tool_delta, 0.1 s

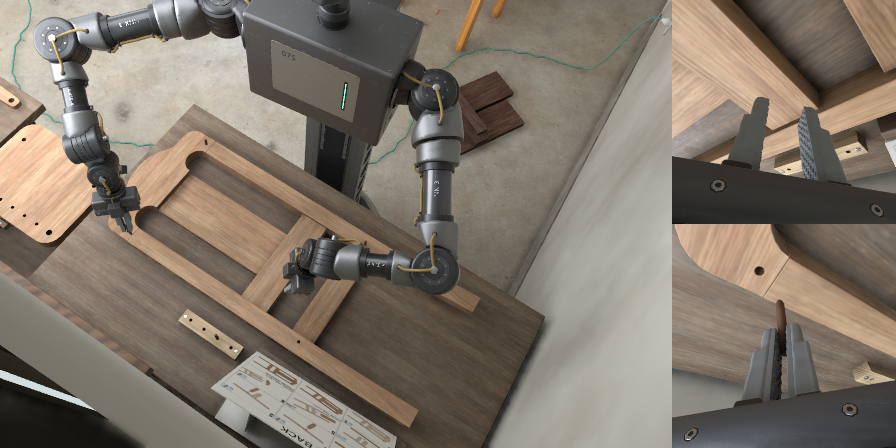R -464 1439 622, 7 94 -33, 98 0 21, 7. L -18 1434 470, -34 94 -2, 7 1 -100, 26. Base. Camera 1551, 7 91 41, 100 -7 0

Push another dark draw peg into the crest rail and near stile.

R521488493500500500493 L450531516493500482500 B500500500
